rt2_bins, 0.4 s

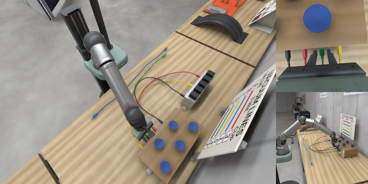R 697 -221 62, 38 0 -93, 0 -100 0, 34. Base. Camera 793 -344 822, -37 34 -86, 74 67 -6

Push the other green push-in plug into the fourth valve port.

0 110 138 146 128 128 138 177 128 128 128
